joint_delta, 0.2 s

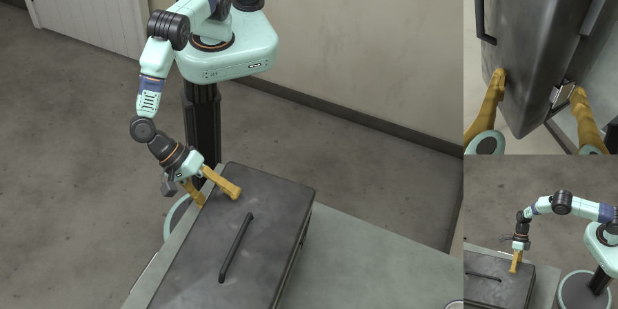R joints 39 67 73 61 58 -41, 451 -105 147, 49 55 -67, -44 -51 -74, 100. Torso joints 932. Camera 1038 -270 1022, -61 20 -77, 31 95 0

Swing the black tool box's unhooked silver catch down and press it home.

R498507494494496504500
